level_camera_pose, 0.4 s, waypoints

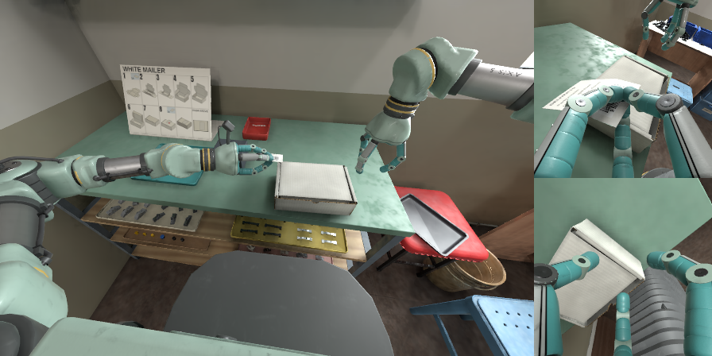R 289 338 378, -2 100 -3, 10 -3 -100, 61, tips 0 -38 147, 33 19 146, -33 19 147. L 2 336 398, 94 20 26, 33 -70 -64, 0, tips 0 7 146, 6 -3 146, -7 -5 147. Base. Head 7 46. Camera 490, 0 72 69, 100 0 0
R572585344498600497510497400061t500500500i500500500m500500500 L501584349594520526533430436000t500500500i500500500m500500500 B500500500 E500500

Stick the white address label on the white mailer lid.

R571585349500600502505502400040t500512497i486492496m515491495 L513585346594520527533430437000t500494496i490505495m509506495
